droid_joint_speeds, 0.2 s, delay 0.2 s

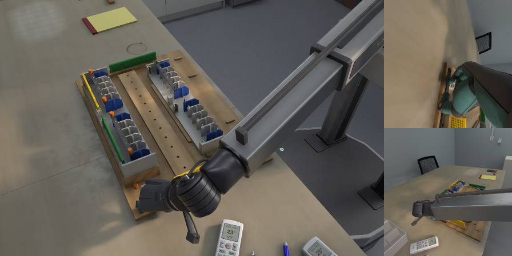R joints -16 78 297 -44 -76 45, 820 82 17, -31 -40 -86, 86 -50 -7, 10, tips 18 27 104, 18 68 105, 7 37 87, -9 32 79, -18 33 70. Torso joints 621. Base. Camera 949 524 774, -31 -62 -73, -89 46 -1

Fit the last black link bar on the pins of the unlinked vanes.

[0.00, 0.00, 0.000, 0.00, 0.00, 0.00, 0.88, 0.000, 0.000, 0.000, 0.000, 0.000, 0.000, 0.000, 0.000, 0.000, 0.000, 0.000, 0.000, 0.000, 0.000, 0.000, 0.000, 0.000, 0.000, 0.00]
